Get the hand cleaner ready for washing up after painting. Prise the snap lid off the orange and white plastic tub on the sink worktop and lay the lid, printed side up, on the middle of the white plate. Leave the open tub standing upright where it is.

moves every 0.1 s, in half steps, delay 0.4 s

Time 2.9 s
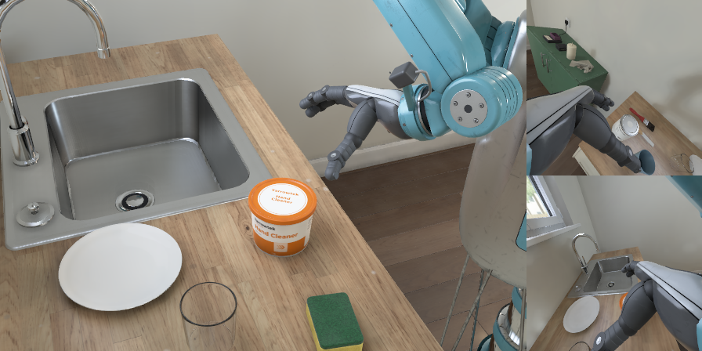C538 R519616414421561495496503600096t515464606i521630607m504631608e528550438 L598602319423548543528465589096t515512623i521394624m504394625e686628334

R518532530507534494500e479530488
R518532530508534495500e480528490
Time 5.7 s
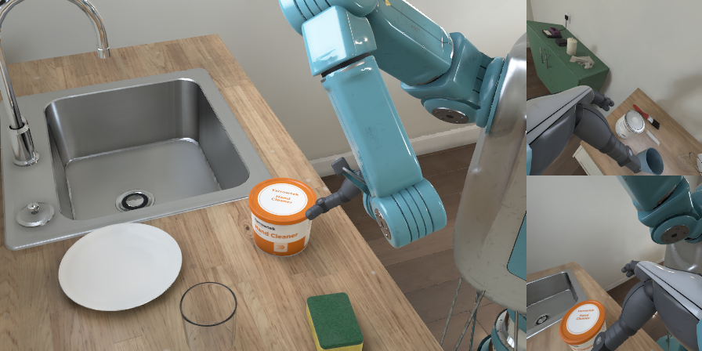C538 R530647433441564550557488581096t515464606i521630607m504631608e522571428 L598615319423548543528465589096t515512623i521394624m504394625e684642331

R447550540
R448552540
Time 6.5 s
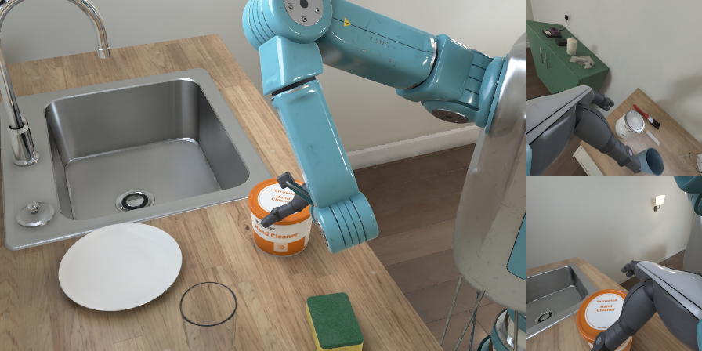C538 R513664447442564550557488581096t515464606i521629608m504630608e510583439 L598615319423548543528465589096t515512623i521394624m504394625e684642331

Ri500502499m500502500
Rt500508505i500495503m500498501
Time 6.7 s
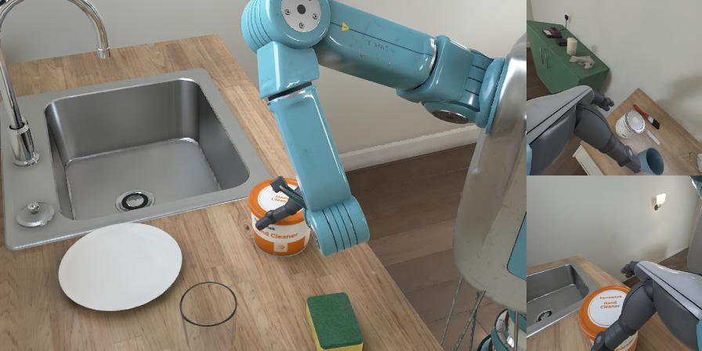C538 R512666448442564550557488581096t515466608i521626609m504628610e510585439 L598615319423548543528465589096t515512623i521394624m504394625e684642331

Rt500499500i500499501m500499501
Rt500502501i500498501
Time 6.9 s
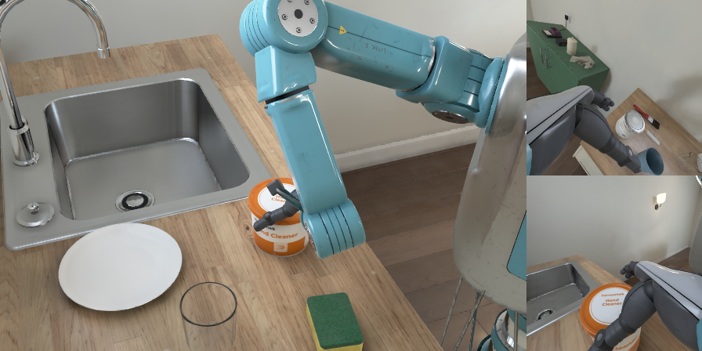C538 R511667449442564550557488581096t515469611i521624611m504625612e509586439 L598615319423548543528465589096t515512623i521394624m504394625e684642331

Rt500501501i500499501m500498501
R498502499t500505503i500497502m500497501
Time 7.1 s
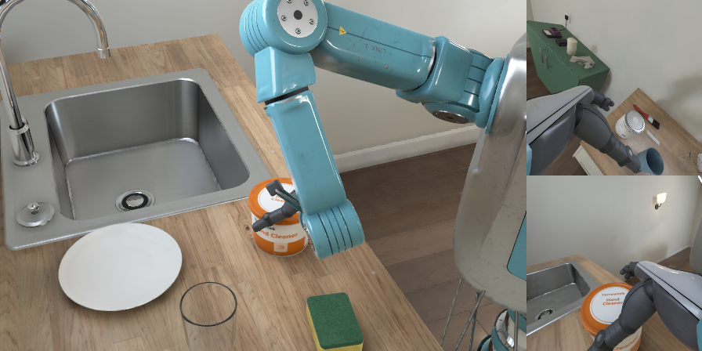C538 R511668449442564550557488581096t515471612i521624611m504626612e509586439 L598615319423548543528465589096t515512623i521394624m504394625e684642331

R498504499t500498499i500501500m500498501
Rt500502502i500496504m500494506
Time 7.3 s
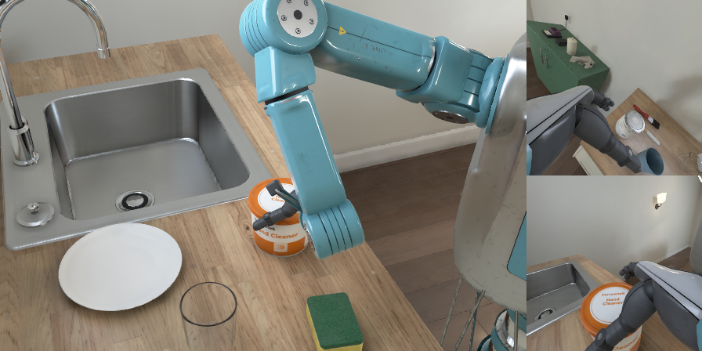C538 R511668449442564550557488581096t515471613i521622613m504624613e509586439 L598615319423548543528465589096t515512623i521394624m504394625e684642331

Rt500508505i500491507m500490508
Ri500489508m500489508
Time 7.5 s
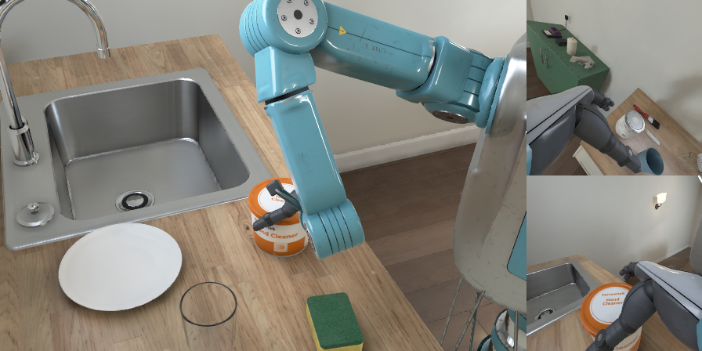C538 R511668449442564550557488581096t515474614i521621613m504623613e509586439 L598615319423548543528465589096t515512623i521394624m504394625e684642331

Rt500508504i500488507m500489506
Rt500501501i500498500m500500499
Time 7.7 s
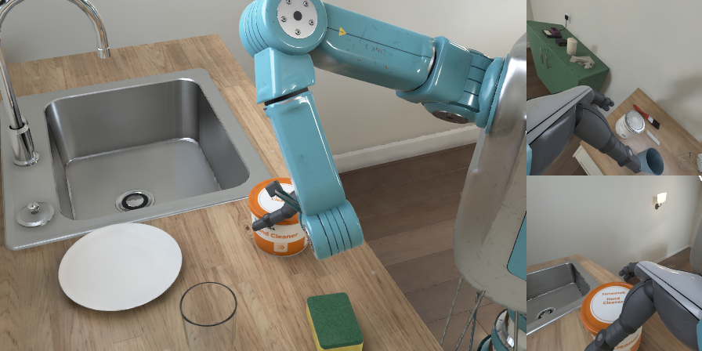C538 R511668448442564550557488581096t515473614i521622614m504621615e509586439 L598615319423548543528465589096t515512623i521394624m504394625e684642331

Rt500498498i500500498
R500498500497500503500t500505501i500496501m500495501
